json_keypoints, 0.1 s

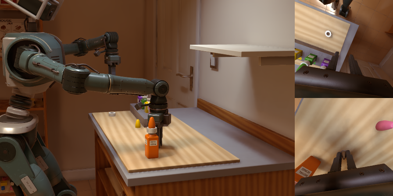R 534 -376 889, 0 0 -100, 41 91 0, 16. L 371 271 1049, 1 0 -100, -28 96 0, 31. Base. Camera 358 -1782 1320, 9 98 -18, 100 -10 0
{"right": {"points": [533.2, -375.8, 1009.4, 526.3, -392.2, 889.4, 540.9, -359.5, 889.4]}, "left": {"points": [370.1, 271.0, 1168.9, 363.8, 295.7, 1048.8, 378.4, 246.3, 1048.9]}, "base": [0.0, 0.0, 0.000]}

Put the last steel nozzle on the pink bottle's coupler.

{"right": {"points": [535.1, -355.0, 1033.8, 529.5, -369.2, 913.7, 542.1, -340.9, 913.8]}, "left": {"points": [370.1, 271.1, 1168.9, 363.7, 295.8, 1048.9, 378.4, 246.4, 1049.0]}, "base": [0.1, 0.0, 0.000]}
